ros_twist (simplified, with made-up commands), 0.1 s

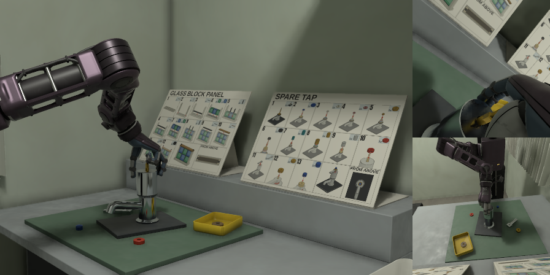R 556 -85 958, 0 0 -100, 98 -19 0, 65, tips 12 1 104, 20 78 106, 5 78 105, -8 34 50, -19 34 45. Camera -186 -1143 1202, 67 74 -11, 74 -67 1

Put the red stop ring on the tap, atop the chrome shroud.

twist: {linear: {x: -0.002, y: 0.002, z: 0.090}, angular: {x: 0.00, y: 0.00, z: 0.00}}
gripper: {position: 0.064}
thumb: {thumb_x: 0.000, thumb_y: 0.000, thumb_z: 0.000}
index: {index_x: 0.000, index_y: 0.000, index_z: 0.000}
middle: {middle_x: 0.000, middle_y: 0.000, middle_z: 0.000}
ring: {ring_x: 0.000, ring_y: 0.000, ring_z: 0.000}
little: {little_x: 0.000, little_y: 0.000, little_z: 0.000}
